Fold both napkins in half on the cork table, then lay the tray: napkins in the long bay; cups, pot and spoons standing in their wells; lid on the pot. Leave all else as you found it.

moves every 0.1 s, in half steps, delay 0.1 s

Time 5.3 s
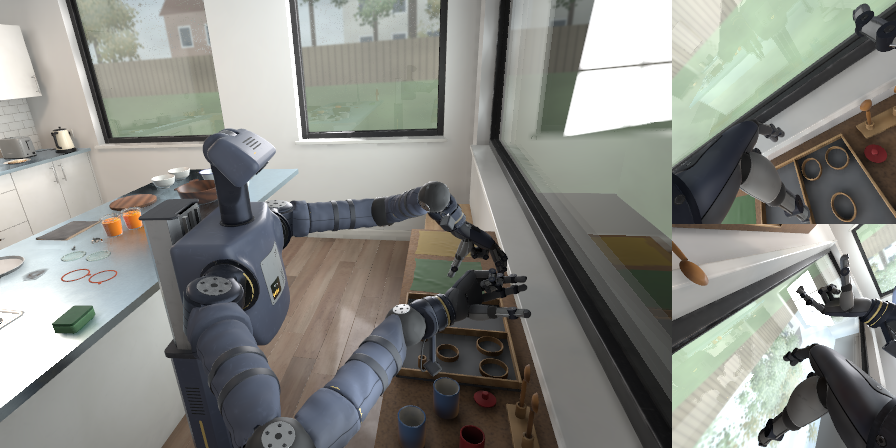C522 R578608408591483463538504592096t515488623i523606624m506606625r490540566l479539560e475614341 L577627469500600500401500513096t515512623i523394624m506394625r490460566l479461559e530610543

R498576462551548548500e534466519
R488566464554550546500e529468517
R481552471559548539500e522472512
R478538479562544532500e514484508
R478528492564540528500e509490507 Le500502500
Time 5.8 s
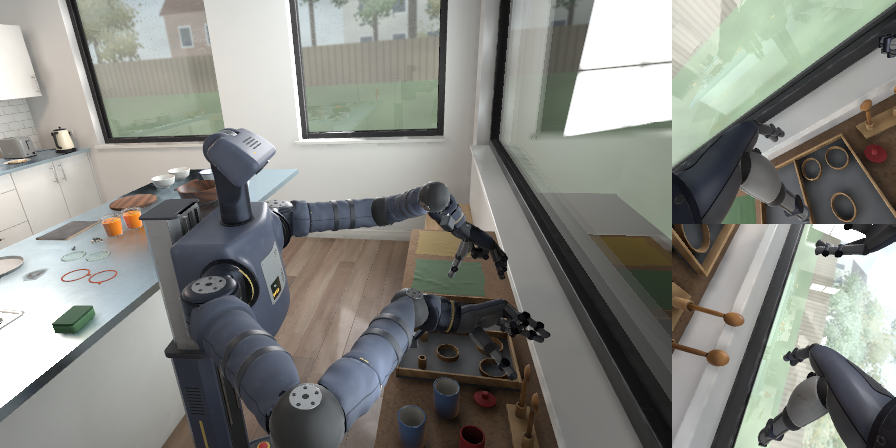C522 R576629397562545436576487564096t515488623i523606624m506606625r490540566l479539560e483605345 L577627469500600500401500513096t515512623i523394624m506394625r490460566l479461559e530610543

R480520499563538524500e507492505 Le500502500
R479514508558536521500e505494505 Le500500500
R478508512554536519500e505496503
R478504514550534520500e505496503 Le500498500
R478502516546530519500e502498502
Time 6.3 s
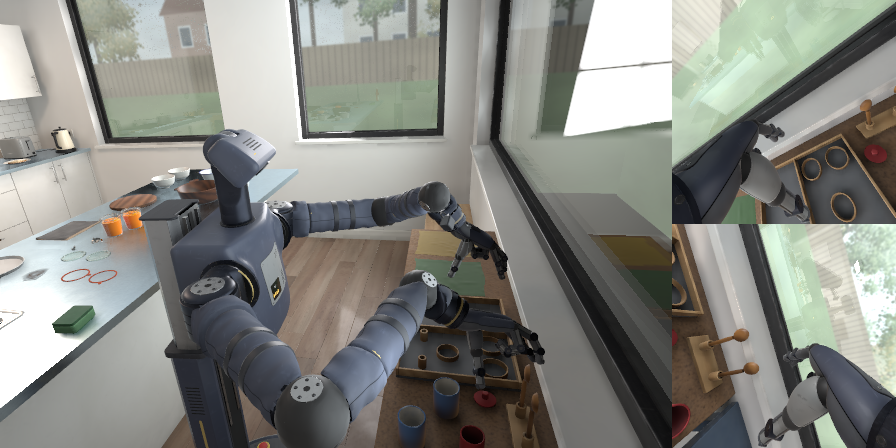C522 R569637398527587459595480522096t515488623i523606624m506606625r490540566l479539560e485603347 L577626469500600500401500513096t515512623i523394624m506394625r490460566l479461559e530610543

R480500516539526516500e503496504
R482496515533524515500
R484496515529520513500
R486496515524516512500
R488496510518514509500
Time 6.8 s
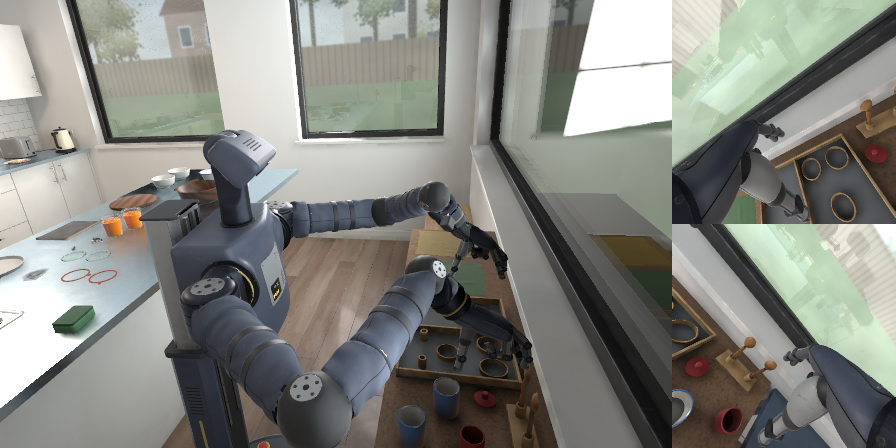C522 R563637403507599488599492493096t515488623i523606624m506606625r490540566l479539560e485603347 L577626469500600500401500513096t515512623i523394624m506394625r490460566l479461559e530610543

R491496508514512508500
R493498505509508507500
R496498503505504503500
hold
hold
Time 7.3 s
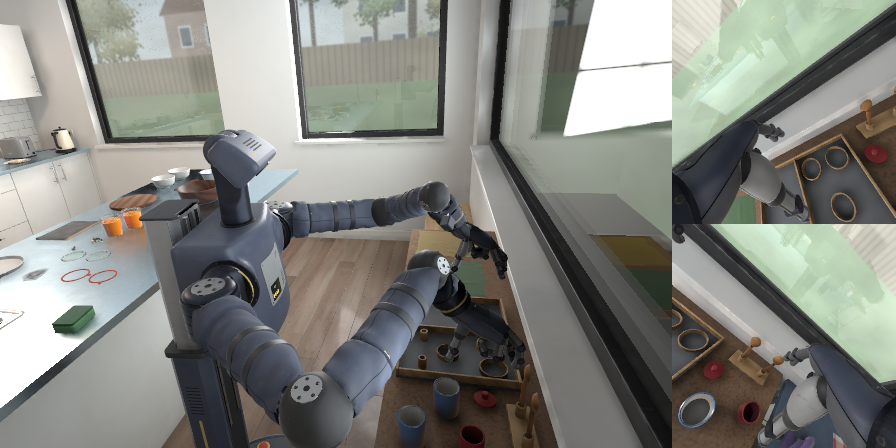C522 R560636406500600500599500483096t515488623i523606624m506606625r490540566l479539560e486603347 L577626469500600500401500513096t515512623i523394624m506394625r490460566l479461559e530610543

L500500500500502500500t500499500i501502501m500501500
L504506497500510500500t500491501i501512501m500509500
L508514497500520500500t500488501i500514501m500512500
L513522496500528500500t500493501m500512500
L515526493500532500500t500496500m500505500
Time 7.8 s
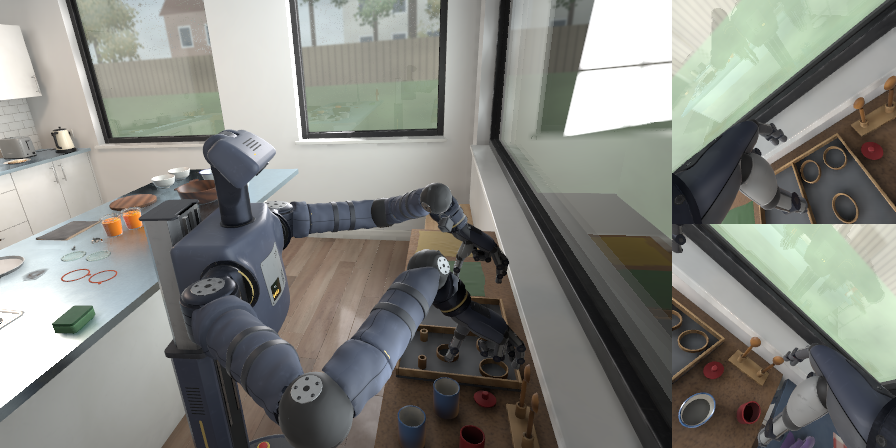C522 R560636406500600500599500483096t515488623i523606624m506606625r490540566l479539560e486603347 L579629468500600500403500524082t515503624i524407626m506404625r490460566l479461559e530612544

L515526493500534500500t500497500m500503500
L515524491498536498500
L513524492498532498500t500495501i500503500m500504500
L509518494500524500500t500499500i500499500m501500500
L506510499500514500500i500499500
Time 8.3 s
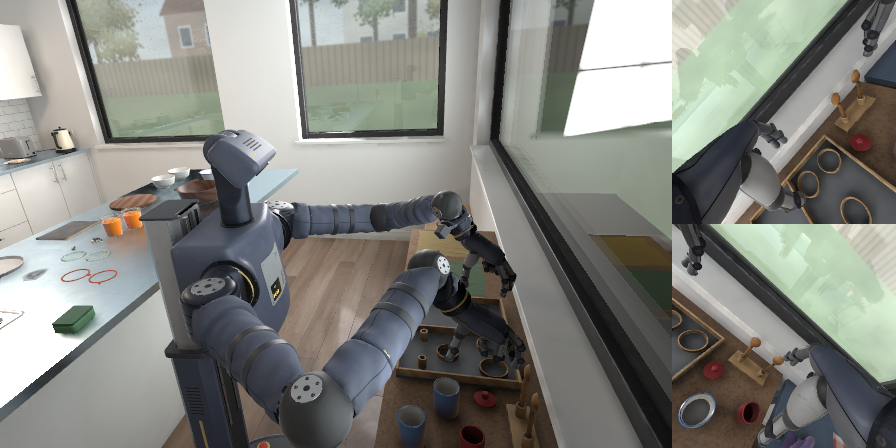C522 R560636406500600500599500483096t515488623i523606624m506606625r490540566l479539560e486603347 L582635466500600500415500552072t515497625i523410625m506409625r490460566l479461559e528616546

hold
L500500500
hold
hold
B500500504
B500500510
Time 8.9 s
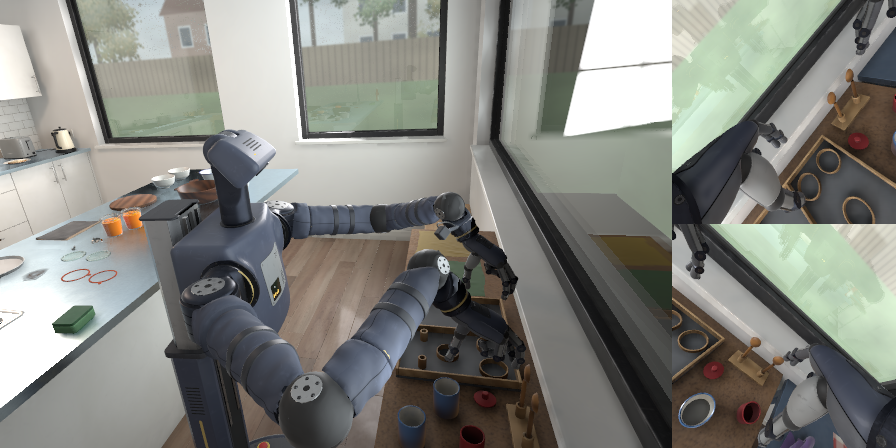C522 R560636406500600500599500483096t515488623i523606624m506606625r490540566l479539560e486603347 L583636466500600500417500555075t515498624i523408625m507408625r490460566l479461559e528617546

B501500518
B501500525
R501500504 L501500504 B501500531
R501500504 B501500538
B501500544
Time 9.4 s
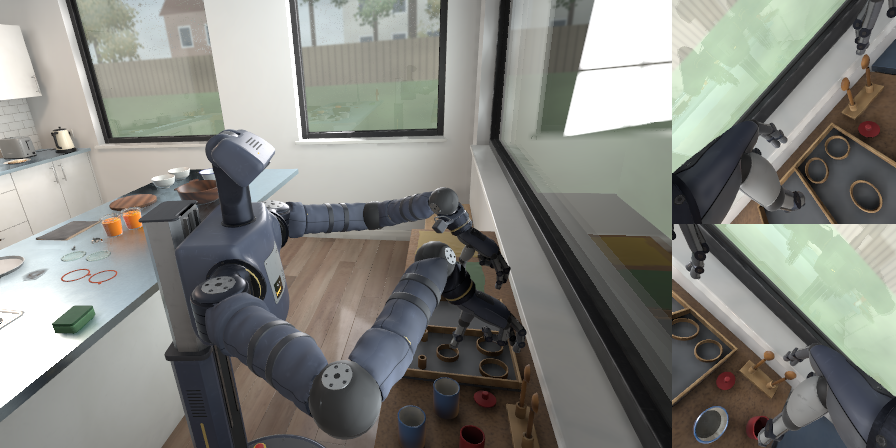C522 R566636418500600500600500492096t515488623i523606624m506606625r490540566l479539560e495603352 L583636480500600500412500548075t515498624i523408625m507408625r490460566l479461559e523617553

B502500550
L498500502 B502500556
R500500502 B502500561
L500500502500498500500 B502500566
R498498502 B502500570
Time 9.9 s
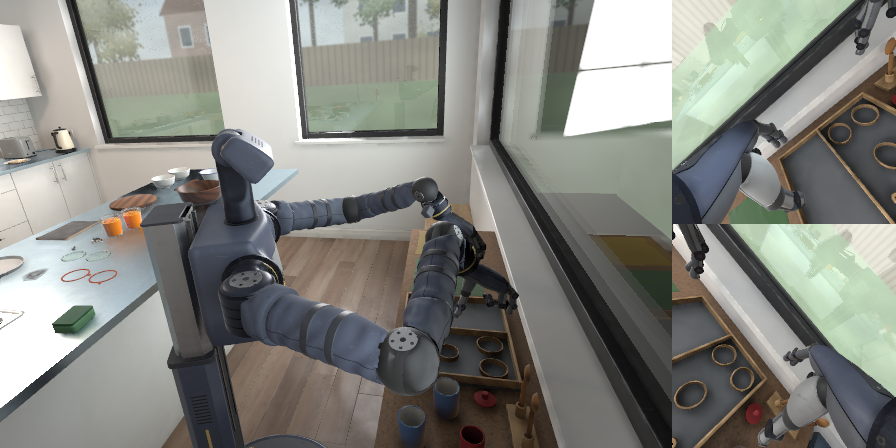C522 R575636448500600500599500513096t515488623i523606624m506606625r490540566l479539560e518603368 L579636512500600500404500529075t515498624i523408625m507408625r490460566l479461559e505617571

L498500502 B502500574
B503500577
B503500579
R500500502 B503500581
B503500583
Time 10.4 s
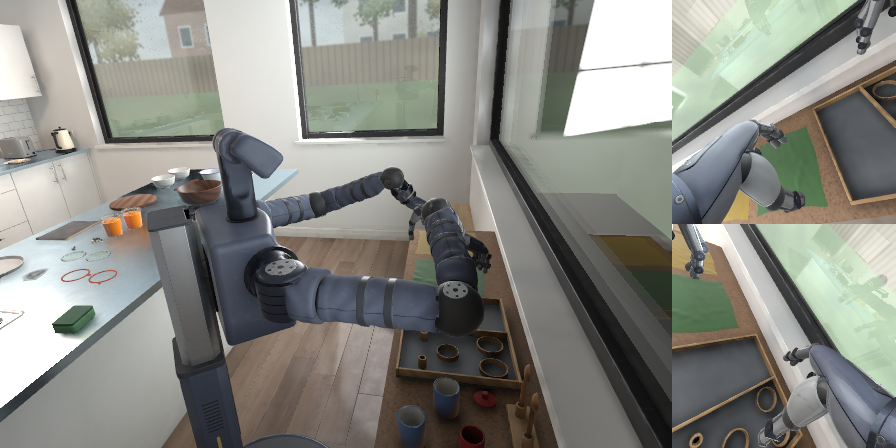C522 R576636492500600500592500540096t515488623i523606624m506606625r490540566l479539560e544603399 L562636555500600500400500499075t515498624i523408625m507408625r490460566l479461559e475617590

B503500585
R498500500500498500500 B502500585
B502500584
B503500583
R500498498 B503500582
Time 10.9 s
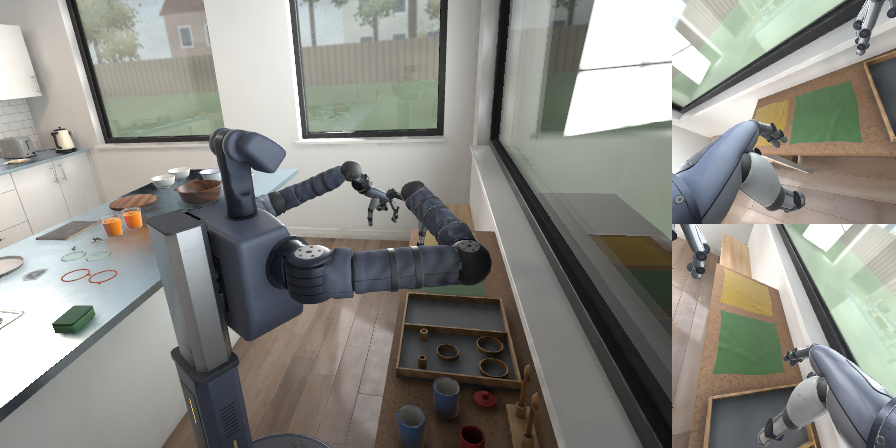C522 R563636538500600500574500568096t515488623i523606624m506606625r490540566l479539560e562603439 L530636593500600500405500468075t515498624i523408625m507408625r490460566l479461559e437617600

B503500580
B503500577
B503500573
B502500569
B502500565
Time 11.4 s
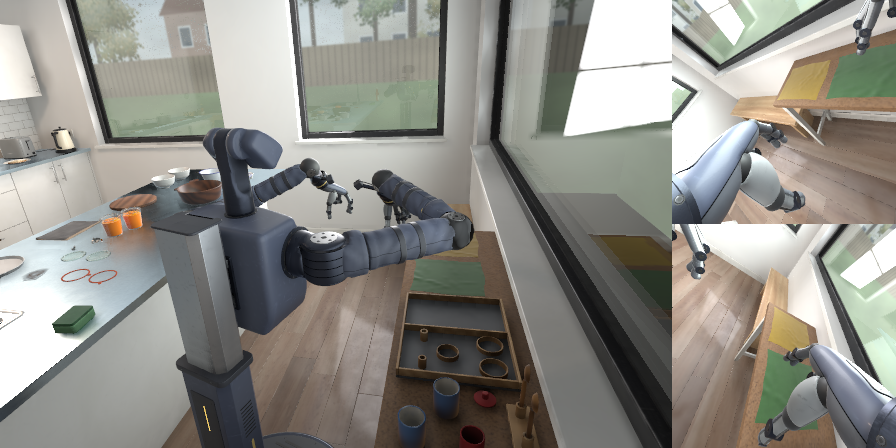C522 R539636576500600500551500586096t515488623i523606624m506606625r490540566l479539560e566603481 L491636619500600500418500442075t515498624i523408625m507408625r490460566l479461559e400617598

B502500560
B502500555
R502500498 L502498500 B502500549
B502500543
B501500536
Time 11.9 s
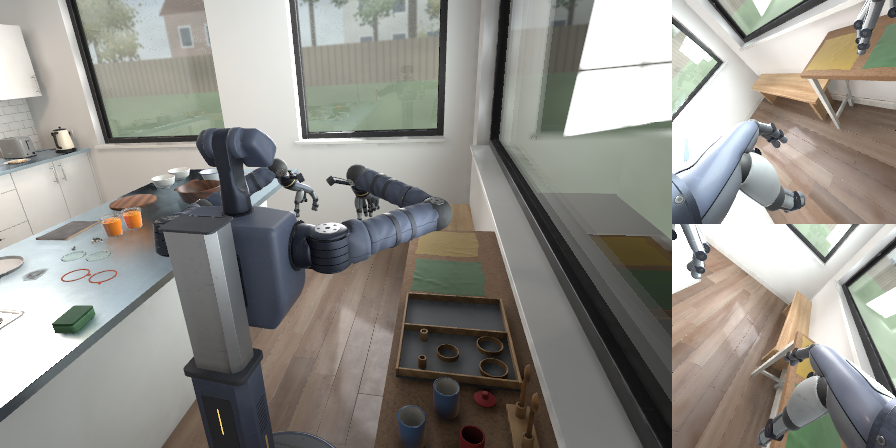C522 R515636597500600500532500595096t515488623i523606624m506606625r490540566l479539560e562603512 L460636629500600500432500426075t515498624i523408625m507408625r490460566l479461559e374617589

L502500498 B501500529
L502500498 B501500523
B501500516
R504500499500502500500 L504500499500502500500 B500500509
B501500502
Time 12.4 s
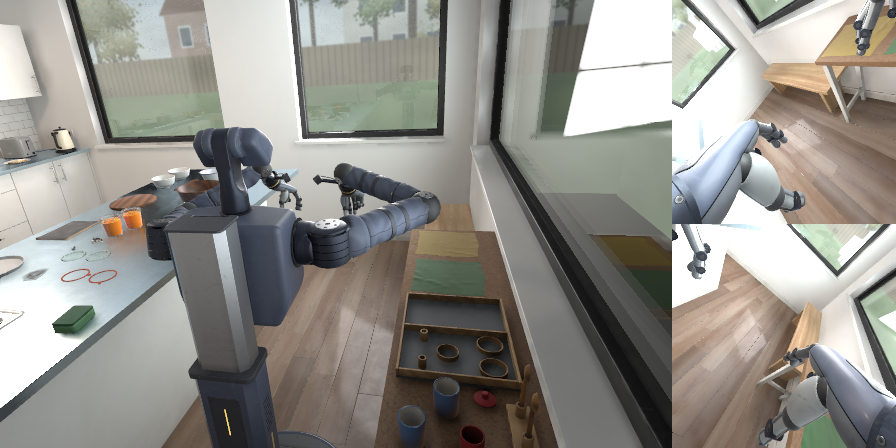C522 R504636605500600500523500597096t515488623i523606624m506606625r490540566l479539560e557603526 L446636632500600500439500421075t515498624i523408625m507408625r490460566l479461559e362617583

B507500500
L500500500 B516500499
B526500500
B534500500
B542500501
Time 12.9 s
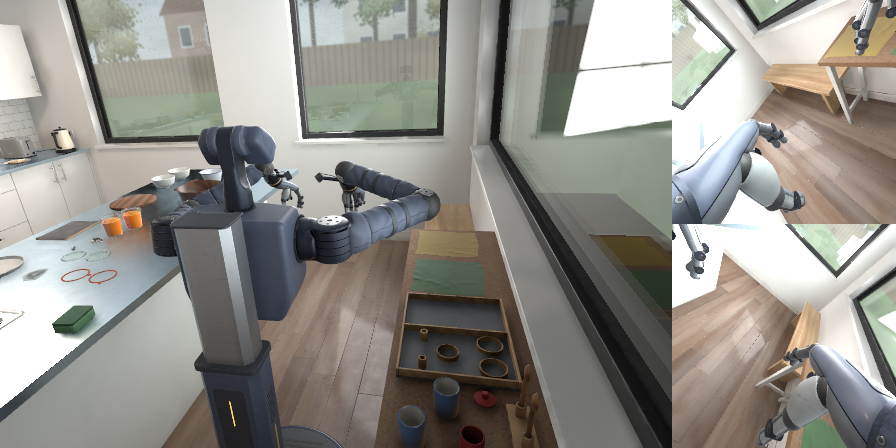C522 R506636612500600500524500597096t515488623i523606624m506606625r490540566l479539560e558603532 L448636639500600501439501421075t515498624i523408625m507408625r490460566l479461559e363617589

B549500501
R500500500 B555500500
B560500500
B565500500
B568500500
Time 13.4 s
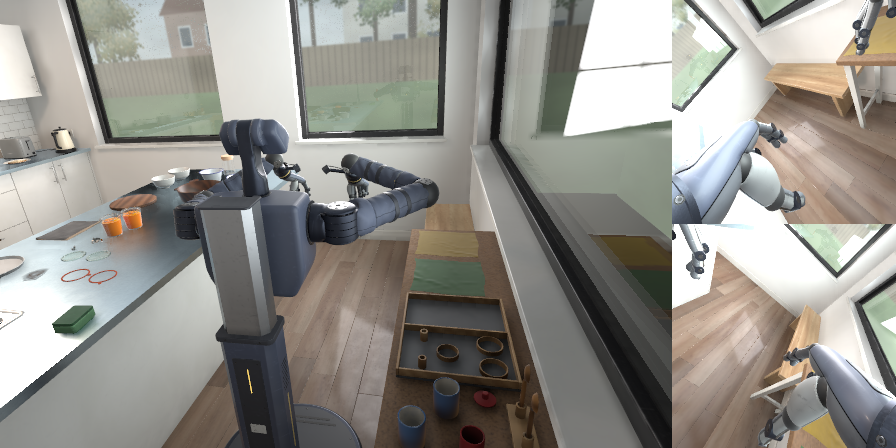C522 R512636641500600500524500597096t515488623i523606624m506606625r490540566l479539560e564603559 L454636668500600500439501421075t515498624i523408625m507408625r490460566l479461559e369617616

B569500500
B569500500
B568500500
B566500500
B563500500
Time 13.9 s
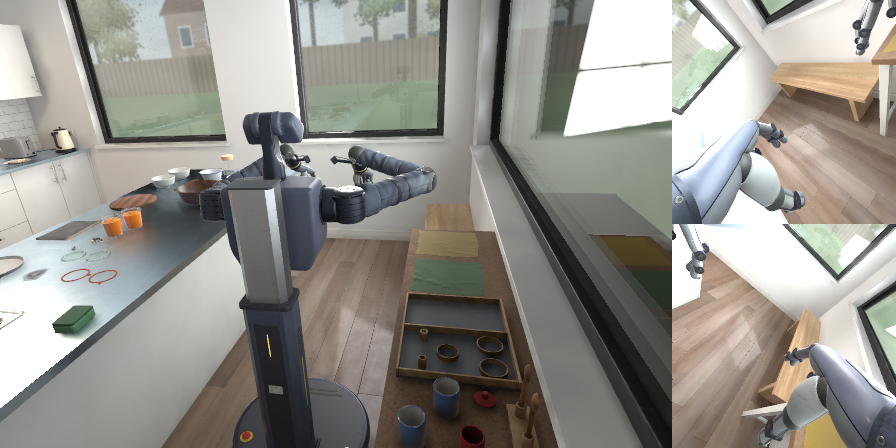C522 R520636678500600500524500597096t515488623i523606624m506606625r490540566l479539560e572603596 L461636705500600500439500421075t515498624i523408625m507408625r490460566l479461559e377617652

B559500500
B554500500
B547500500
B539500500
B531500500
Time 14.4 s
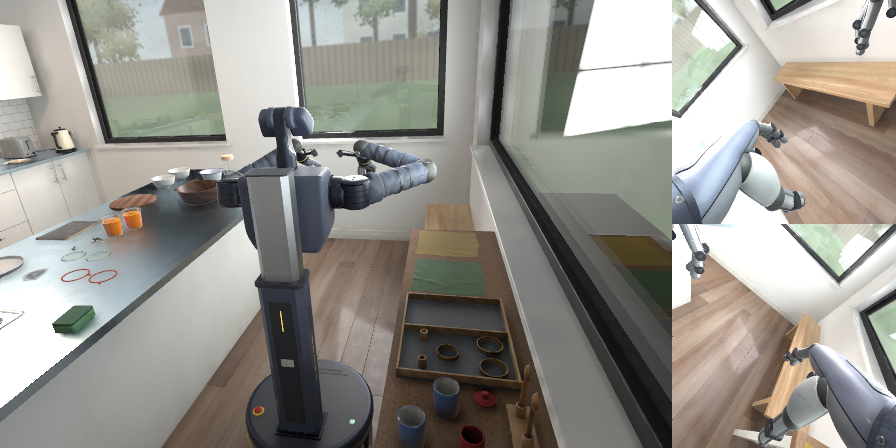C522 R526637707500600499524501597096t515488623i523606624m506606625r490540566l479539560e578603626 L468637734500600500439500421075t515498624i523408625m507408625r490460566l479461559e383617683

B523500499
B514500499
hold
B501500495
B500500487
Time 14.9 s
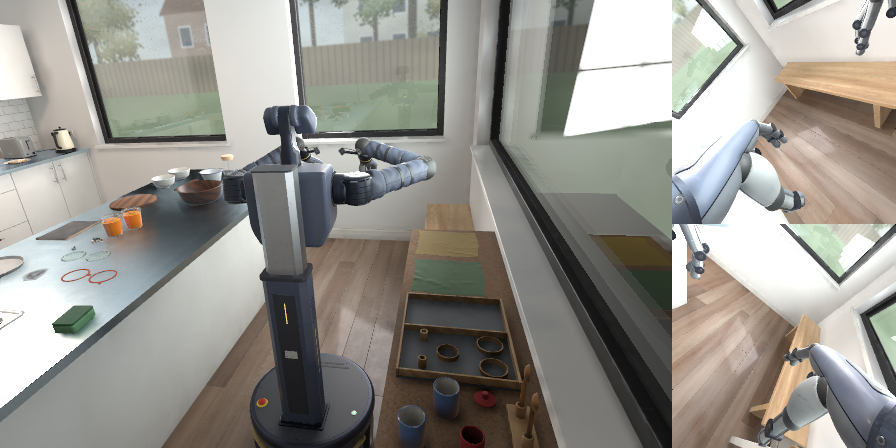C522 R528637715500600499524501597096t515488623i523606624m506606625r490540566l479539560e580603636 L469636742500600500439500421075t515498624i523408625m507408625r490460566l479461559e385617693

B500500478
R504502501 L504502501 B500500470
B501500462
B501500455
L502498500 B500500448
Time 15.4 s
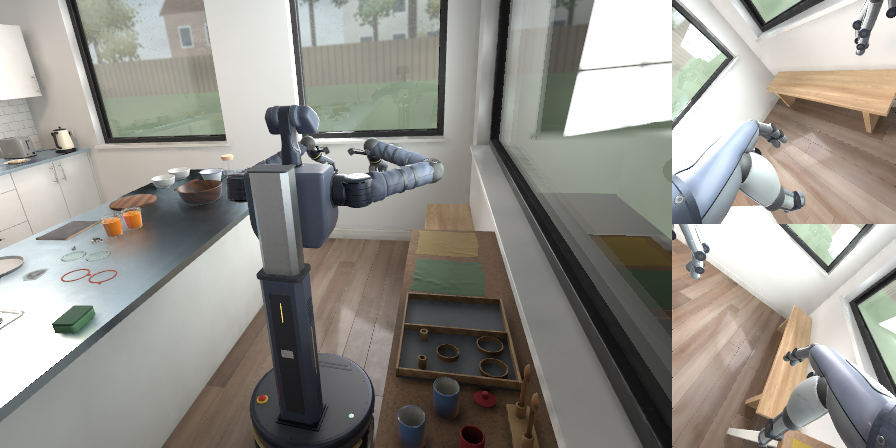C522 R541636706500600500534500594096t515488623i523606624m506606625r490540566l479539560e584603625 L486636740500600500431500428075t515498624i523408625m507408625r490460566l479461559e395617699

R502500498 B500500442
B501500436
L502500498 B501500431
B501500427
B501500423
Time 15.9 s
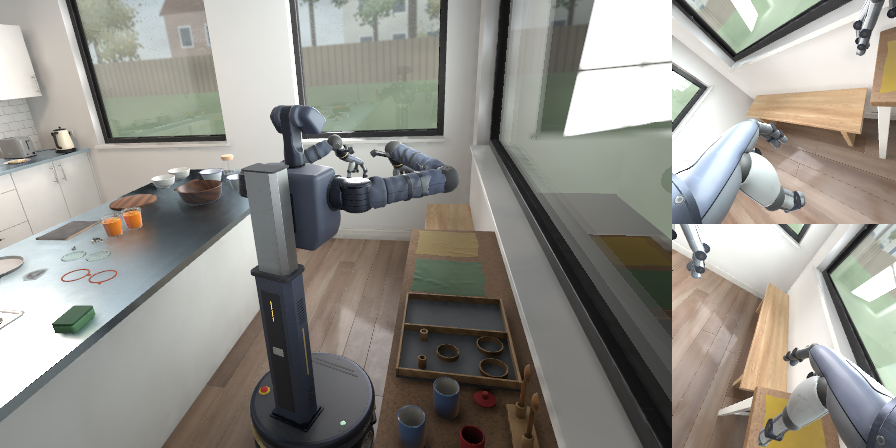C522 R568636682500600500555500583096t515488623i523606624m506606625r490540566l479539560e590603595 L522636728500600500416500446075t515498624i523408625m507408625r490460566l479461559e423617709

R500498498 B501500420
B501500418
B501500418
B501500418
B501500418
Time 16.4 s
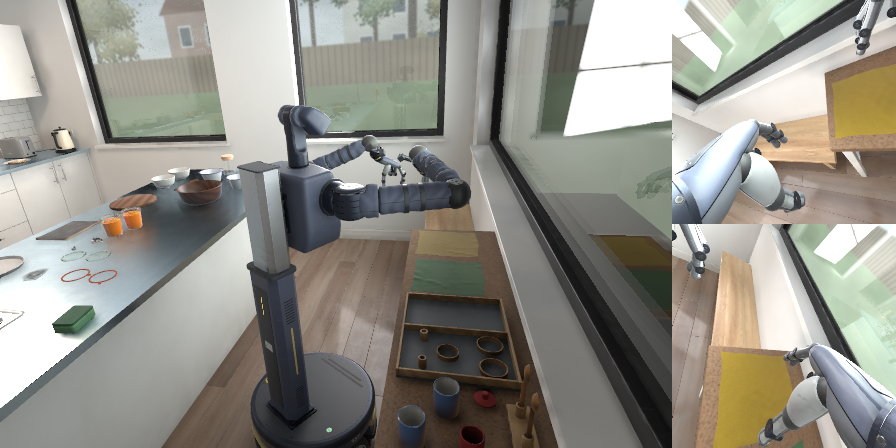C522 R592636644500600500578500563096t515488623i523606624m506606625r490540566l479539560e587603554 L562636701500600500403500474075t515498624i523408625m507408625r490460566l479461559e462617713

B501500419
B501500422
B501500426
B501500430
B501500435
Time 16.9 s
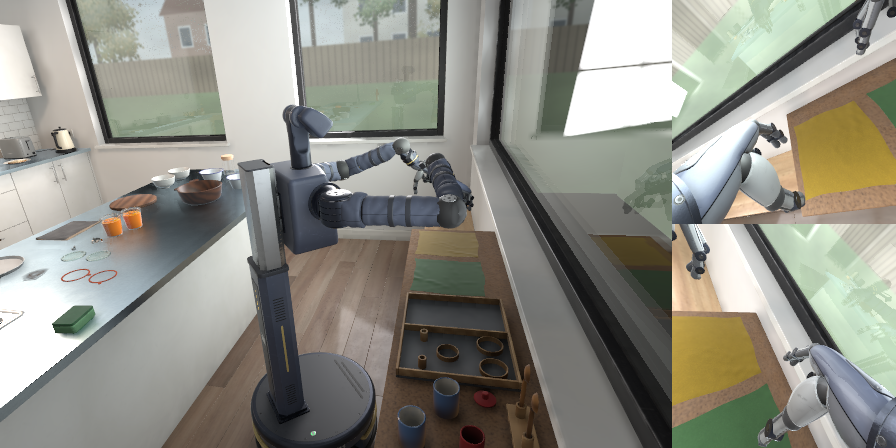C522 R603636601500600500593500538096t515488623i523606624m506606625r490540566l479539560e572603516 L592636664500600500400500504075t515498624i523408625m507408625r490460566l479461559e500617705

B501500440
B501500446
B501500453
R498500502 B501500461
L498500502 B500500469
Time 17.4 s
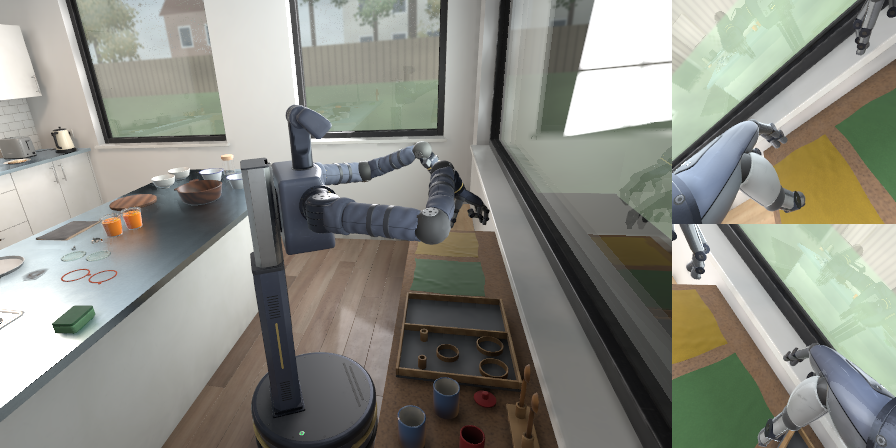C522 R604636568500600500599500516096t515488623i523606624m506606625r490540566l479539560e552603489 L606636632500600500403500525075t515498624i523408625m507408625r490460566l479461559e528617691

L499500504 B500500476
B500500485
R501498504 B500500493
hold
L499500504
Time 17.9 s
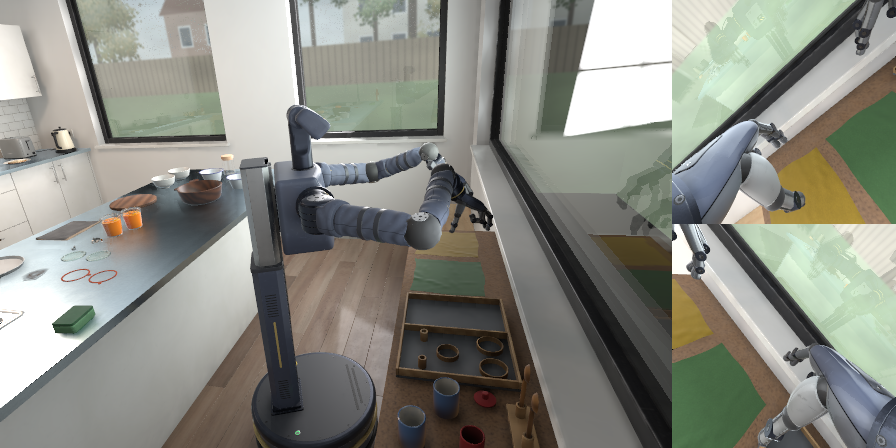C522 R603636561500600500599500511096t515488623i523606624m506606625r490540566l479539560e547603485 L608636625500600500405500530075t515498624i523408625m507408625r490460566l479461559e533617687

hold
hold
hold
R499518531500502500500t500506501i500490501m500493500 L504518522500502500500
R499538563500506500500t500512501i500486501m500488500 L506538546500504500500
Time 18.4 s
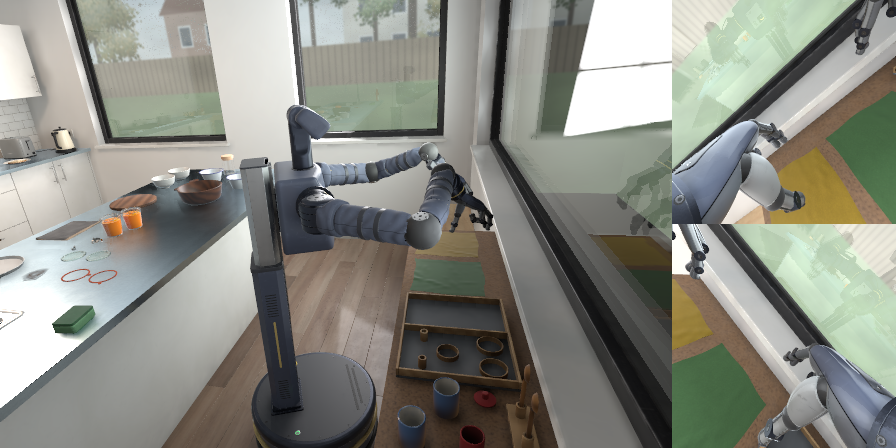C522 R603636562500600500599500511096t515488623i523605624m506606625r490540566l479539560e547603485 L608636626501600500405501531075t515498624i523408625m507408625r490460566l479461559e533617687

R498552585500508500500t500508501i501493500m500488500 L509552563500506500500
R498556594500508500500t500506500i501496500m500495500 L510556569500506500500
R498558594500510500500i500499500e536522583 L509558567500506500500
R497558592500510500500t500511501i500494501m500497500r500500499l500500499e533520590 L509558565500506500500
R497558592500508498500t500502500i500499500m500498500r500500499l501500500e526524591 L509558565500506500500e472524525
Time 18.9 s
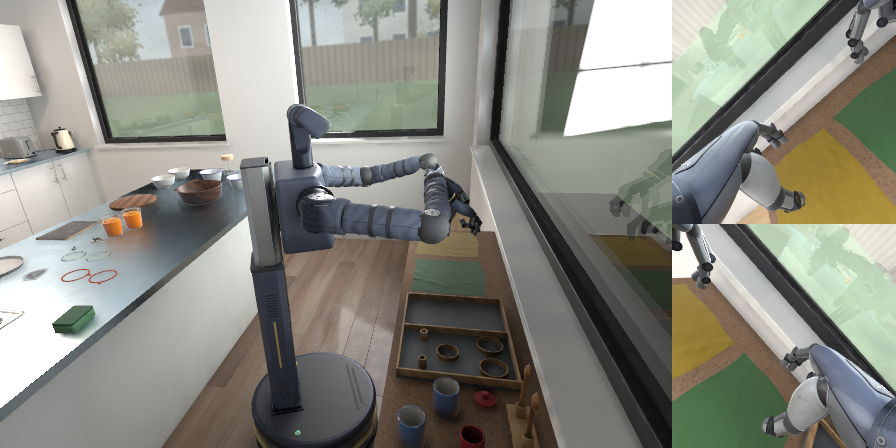C522 R602651585499600500600501503079t515500624i524593625m506594625r490540566l479539560e557609503 L611651643500600500407500536075t515498624i523408625m507408625r490460566l479461559e526624695

R498558594500508498500t500510501i500495501m500495500r500500499l500500499e520528594 L509558567500506500500
R498556596500510500500t500497500i500502500m500499500r500500501l500500501 L510554569500506500500
R496560594500510500500 L507560568500506500500
R497556592502508498500t500495499 L509558567500506500500
R499556591502508498500m500501500 L509556565500506500500
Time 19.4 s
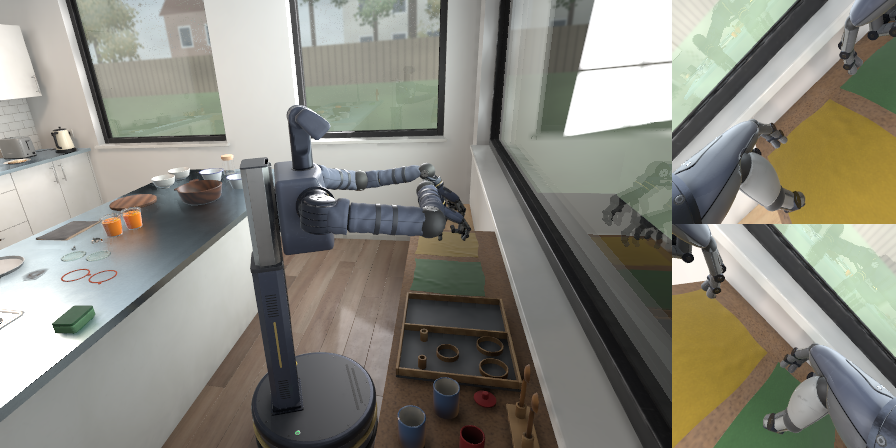C522 R602668613500600500600500494074t515502625i524592626m506591625r490540567l478539560e562618535 L613669663500600500409500542075t515498624i523408625m507408625r490460566l479461559e518631701

R498552584502508500500r500500499e487520593 L508550559500504498500
R498542569500506500500l500500499e483518580 L506544550500504500500
R499524541500504498500e488512547 L503524530
hold
L500498498
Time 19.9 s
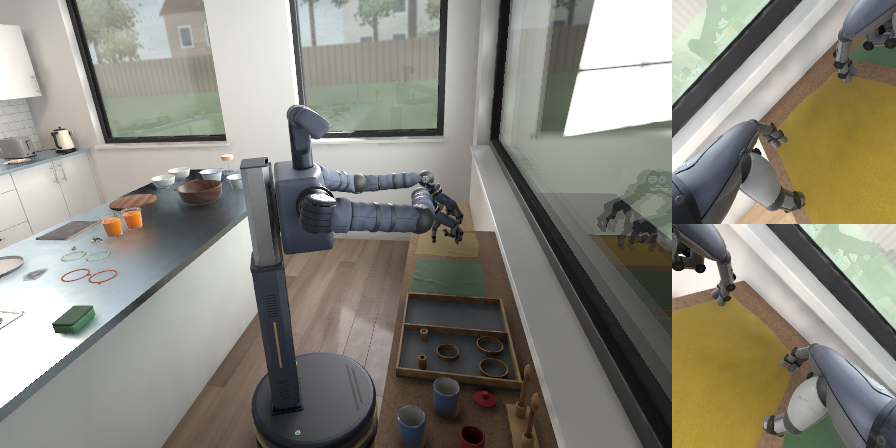C522 R602678629500600499599500489075t515502624i524592626m506592625r490540566l478539559e559622552 L615678674500600500410500544075t515498624i523408625m507408625r490460566l479461559e517633701

hold
hold
hold
R500510500 L500510500500500498500
R500520498 L500520498
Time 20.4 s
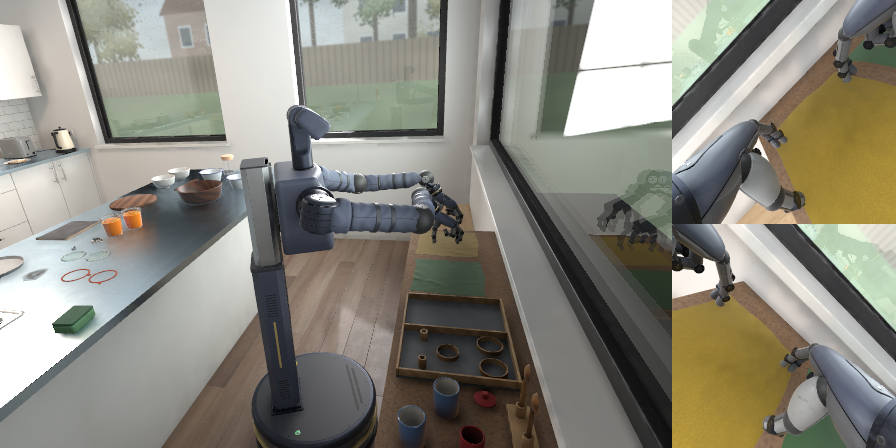C522 R602678628500600500599500489075t515502624i524592626m506592625r490540566l478539559e559623552 L615678674500600500410500544075t515498624i523408625m507408625r490460566l479461559e516634701

R498532500 L500532498
R498538500 L500538500
R500536500 L500538500
R500530500 L500530500
R498522500 L500522498
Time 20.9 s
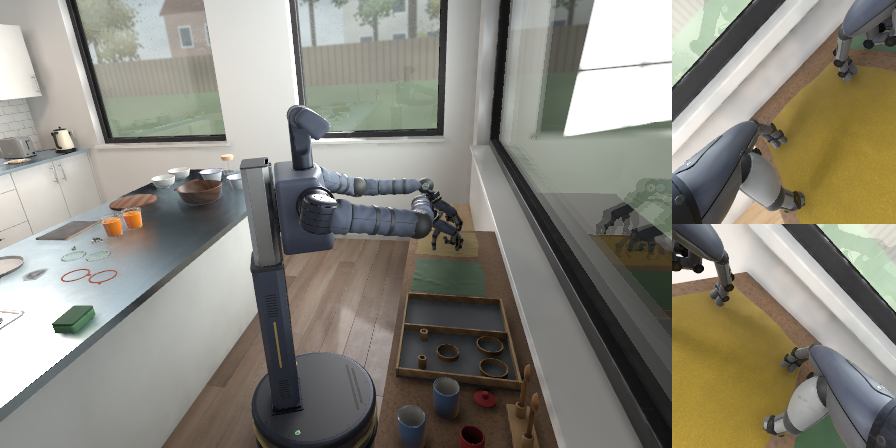C522 R602686628500600500599500489075t515502624i524592626m506592625r490540566l478539559e558627552 L615687674501600500410501544075t515498624i523408625m507408625r490460566l479461559e516637700

R500516500 L498516500
hold
R500506498 L500506500m499500500
hold
hold
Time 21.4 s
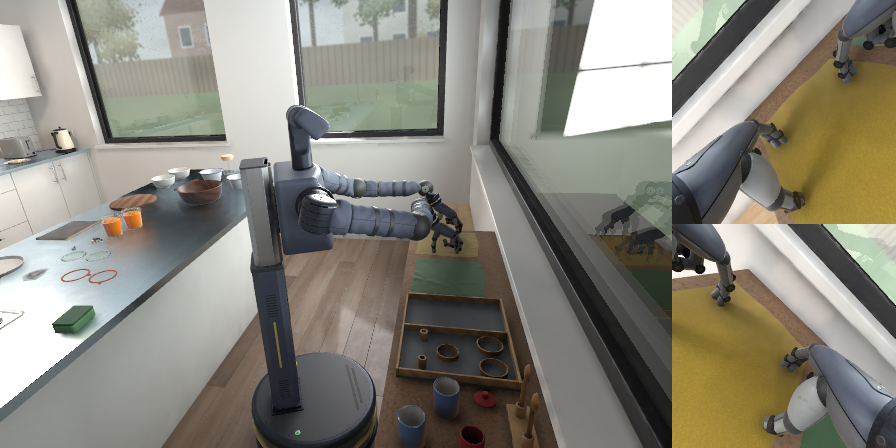C522 R602689628501600500599499489075t515502624i524592626m506591625r490540566l478539559e557628553 L615689673501600500410501544075t515498624i523408625m506408625r490460566l479461559e516638699

hold
Lm500500501
R500508500t500505500i500498499m500496500 L500508502t501495500i500504500m500505501
Rt500513500i500490499m500488500 Lt500487500i500512500m500512500
Ri500489499 Li500512500m500512500
Rt500508500i500499500m500496500 Lt500489500i500504500m500512500
R502508500500500500500t500511500i500496501m500497500 Lt501500500i500503500m500505500
Rt501519499i499492500m500493499r500500497l501500497 Lt501497500m500502500
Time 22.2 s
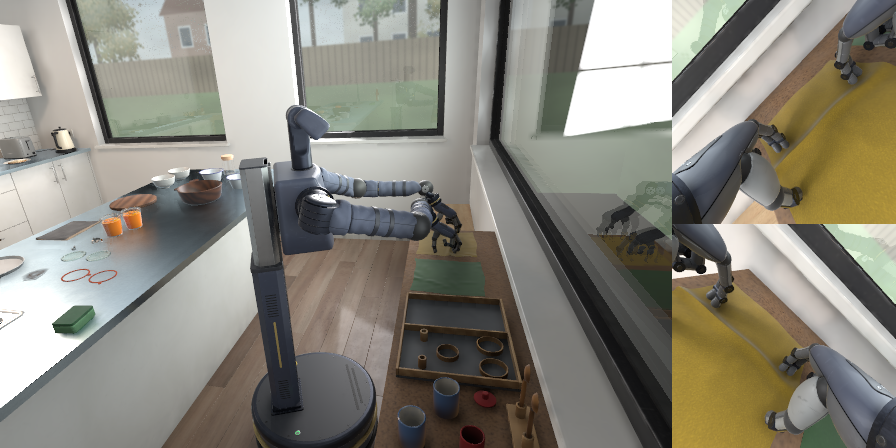C522 R601689628501600500599499489061t515508624i524584625m506585625r490540566l478539559e557628553 L615689673501600500410501544058t514491624i524419625m507418625r490460566l479461559e516638699

R504508497t502526497i499487499m500489498 Lt501487500i500507500m500506499r500499498l500500499
Rt502525496i499488498m500490498r500500497 Lt502478498i499511499m500510498r500500497l500500497
R506506497t502522496i500490499m500490499r500500497l501501498 L500506502t502474497i499512498m499512498r500500497l501500497
R504494499t500508499m500494500l501501498 L502496500t502475496i499512498m499510498r500500497
R502482498t500499501i500495500l500500498 L502484498t501485497m500506499l501500498
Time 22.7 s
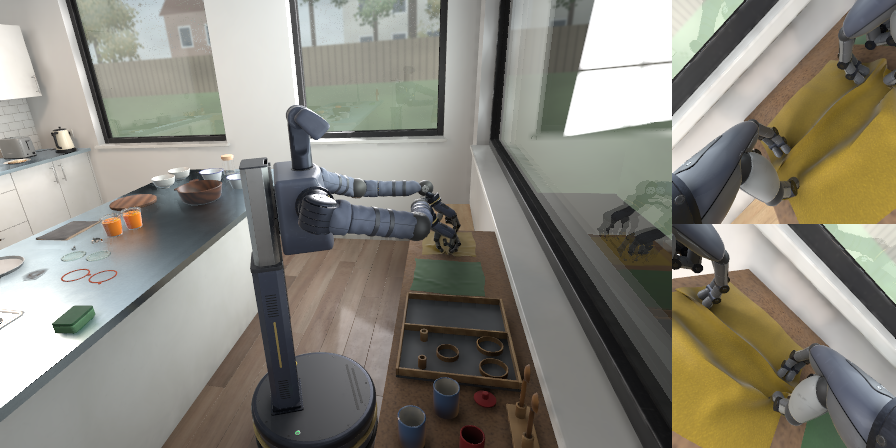C522 R602689628501600500599499489020t516536621i523570624m506571623r490540561l479540556e557629553 L615689674500600500410500544029t516474623i523431624m506429624r490460563l479461557e516638699

R500482498t499491502i500503500m500503501l501500500 L500482498t500501500i500499500m500499500r500500499l500499500
Rt499481503i500512501m500511502r500500502l500500502 L498490500t499517503i501487502m500489502r500500502l500500502
Rt499476502i501517501m500515502l500500503 Lt499525503i501481501m500483502r500499504l500500502
Ri501514501m500512501r500500502l500500503 Lt499521502i501484501l500500502
Rr500500502 Lr500500502l500500502
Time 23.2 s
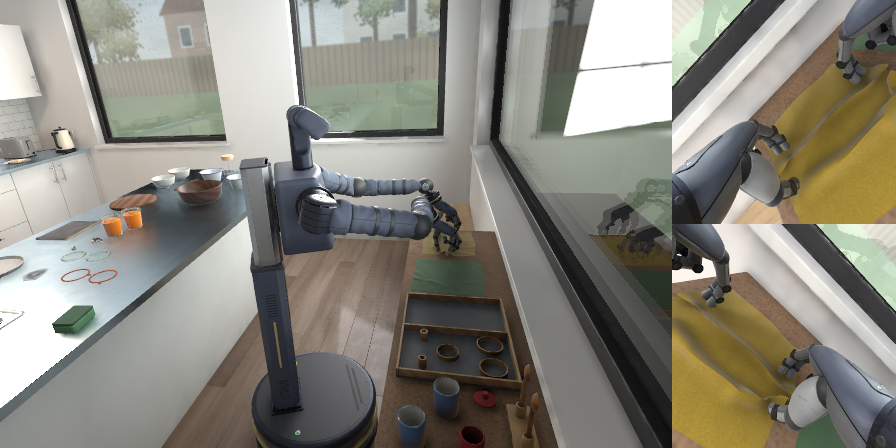C522 R602686628501600500599499489051t515515624i524581625m506581625r490540563l479540557e557627552 L615686674501600500410501544049t516484624i523420625m506419625r490460565l479461557e516637700

Rt500496500r500500502l500500502
Rr500500502
Rl500499501
Rr500501501
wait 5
L500500498
hold
hold
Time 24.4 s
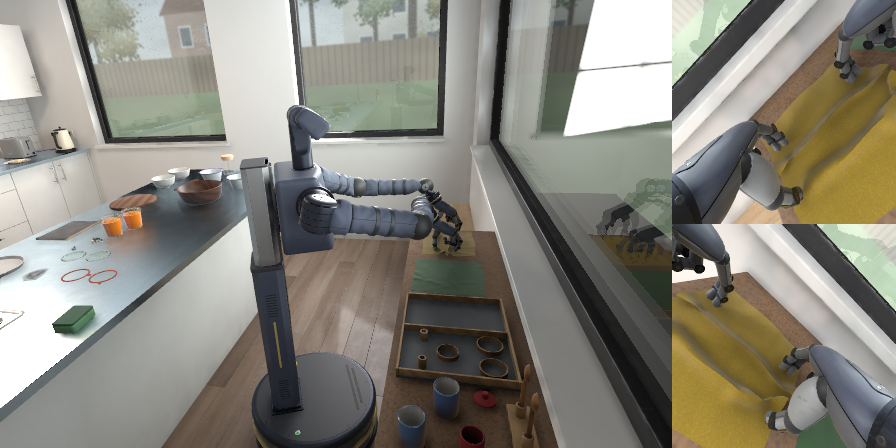C522 R602686628501600500599499489062t515508624i524585626m506585625r490541566l479539559e557627552 L615686673501600500410501544062t515492624i524415625m506415625r490460566l479461559e516637700

hold
R508504499 L504504499
R515510495 L506508499
R513514496e498502502 L506514499
R506516497e498502502 L502516500
R498512500e498502502 L500512498
